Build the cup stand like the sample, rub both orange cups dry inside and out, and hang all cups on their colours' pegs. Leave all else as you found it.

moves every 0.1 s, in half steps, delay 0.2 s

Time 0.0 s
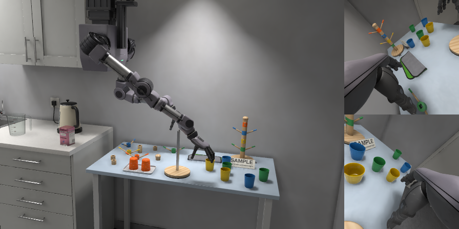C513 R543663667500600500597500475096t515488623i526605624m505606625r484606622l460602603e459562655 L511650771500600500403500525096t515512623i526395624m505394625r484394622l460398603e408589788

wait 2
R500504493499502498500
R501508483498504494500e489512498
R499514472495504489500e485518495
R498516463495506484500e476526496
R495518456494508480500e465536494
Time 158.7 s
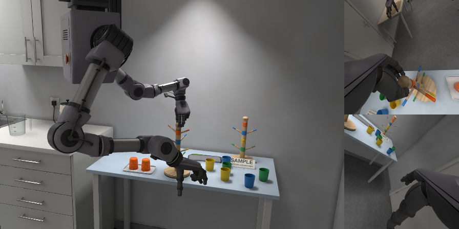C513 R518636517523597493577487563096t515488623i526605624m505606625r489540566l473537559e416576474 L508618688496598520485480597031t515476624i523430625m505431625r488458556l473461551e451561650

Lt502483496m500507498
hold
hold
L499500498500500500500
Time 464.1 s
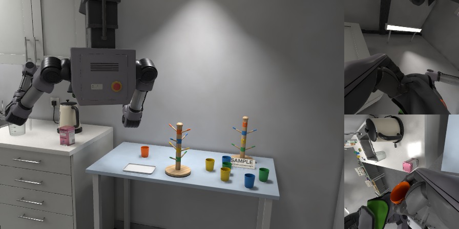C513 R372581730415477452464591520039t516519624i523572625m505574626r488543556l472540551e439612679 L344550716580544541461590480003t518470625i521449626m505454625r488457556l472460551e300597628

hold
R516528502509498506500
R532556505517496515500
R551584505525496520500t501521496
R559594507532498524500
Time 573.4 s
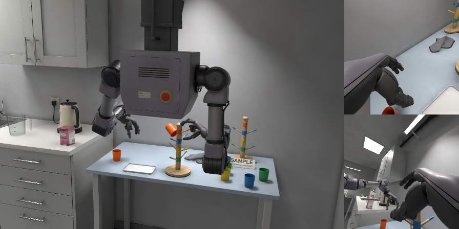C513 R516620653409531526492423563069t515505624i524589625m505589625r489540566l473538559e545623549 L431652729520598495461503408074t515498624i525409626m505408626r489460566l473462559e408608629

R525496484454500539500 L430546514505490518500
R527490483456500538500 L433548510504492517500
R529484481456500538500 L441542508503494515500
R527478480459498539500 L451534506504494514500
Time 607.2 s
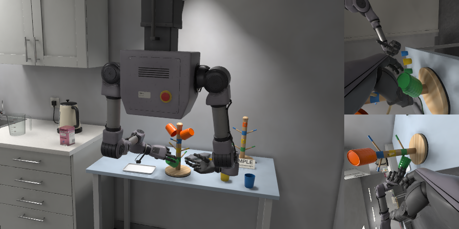C513 R526654643413454483456559567072t515503625i524590625m505590625r489540566l473537559e556622566 L495670677560551562423517561074t515498625i525409626m505409625r489460565l473462559e430624589

L494496494l500500501
L485488484
L474482467496498501500
L467480452491496501500
L460480438485494503500
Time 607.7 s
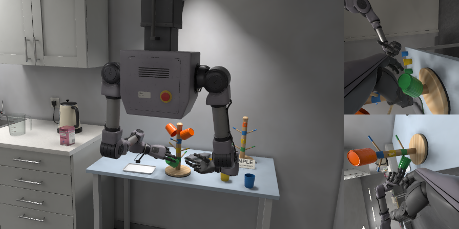C513 R526654643413454483456559567072t515503625i524590625m505590625r489540566l473537559e556622566 L493668674560551562422517561074t515498625i525409626m505409625r489460566l473462560e427623585

L454482422479490504500
L453484409471488507500
L453486402466486506500
L458486406466484506500
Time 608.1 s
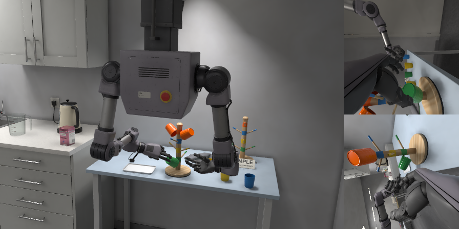C513 R526654643413454483456559567072t515503625i524590625m505590625r489540566l473537559e556622566 L484665660555560558419522554074t515498625i525409626m505409625r489460566l473462560e417620570

L464490419472486504500
L473492436478488503500
L482494457484492501500
L490496478491496501500
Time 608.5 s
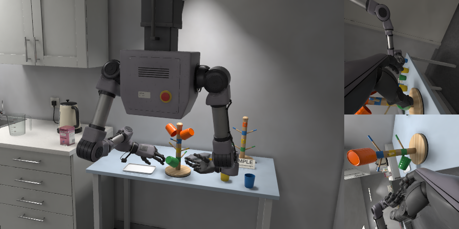C513 R526654643413454483456559567072t515503625i524590625m505590625r489540566l473537559e556622566 L476662641547574548413529539074t515498625i525409626m505409625r489460566l473462560e409613554

L496498491
hold
hold
hold
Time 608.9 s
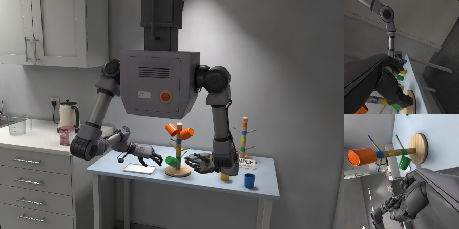C513 R526654643413454483456559567072t515503625i524590625m505590625r489540566l473537559e556622566 L474662637545577545411531535074t515498625i525409626m505409625r489460566l473462560e407611551

B501497498
B503488490
B507474480
B510461470
B512450462
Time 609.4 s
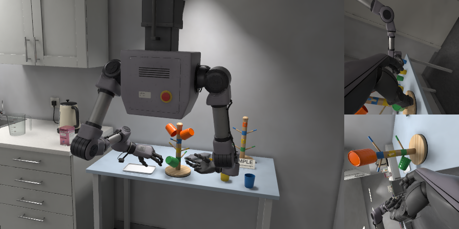C513 R530654642413453485457559568072t515503625i524590625m505590625r489540566l473537559e561622564 L477662637545577544412531537074t515498625i525409626m505409625r489460566l473462560e412611554

B514442456
B514438453
B514438452
B513442455
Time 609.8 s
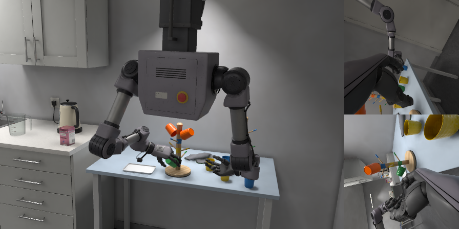C513 R561654635411454495465559572072t515503625i524590625m505590625r489540566l473537559e584622553 L509662635550577539417531546074t515498625i525409626m505409625r489460566l473462560e435611561

B513449460
B510460468
B507471477
B504485488
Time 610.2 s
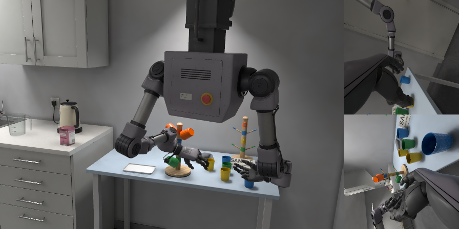C513 R595654623411454506475560576072t515503625i524590625m505590625r489540566l473537559e605622539 L542662630555577532423531556074t515498625i525409626m505409625r489460566l473462560e458611565

hold
hold
hold
hold
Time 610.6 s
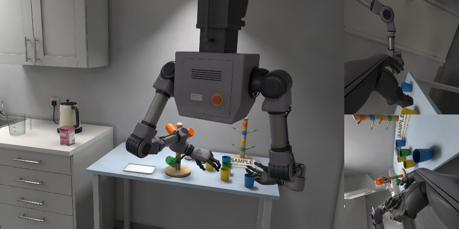C513 R602654619412454509477559577072t515503625i524590625m505590625r489540566l473537559e608622537 L550662628556577531425531559074t515498625i525409626m505409625r489460566l473462560e462611565

hold
hold
hold
R495496496503506498500 L525500520493492507500
